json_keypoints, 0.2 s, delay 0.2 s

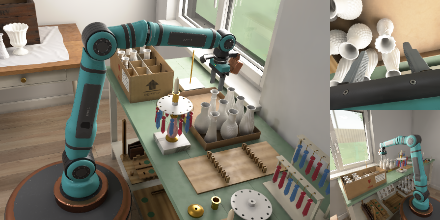R 719 -127 195, 0 0 -100, 18 98 0, 66. Base. Camera -269 -1169 962, 47 69 -55, 85 -53 6
{"arm": {"points": [719.4, -127.8, 315.1, 711.4, -169.5, 195.0, 726.6, -85.3, 195.3]}, "base": [0.0, 0.0, 0.000]}

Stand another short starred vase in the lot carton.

{"arm": {"points": [719.7, -126.2, 300.7, 711.7, -167.9, 180.6, 727.0, -83.6, 180.8]}}
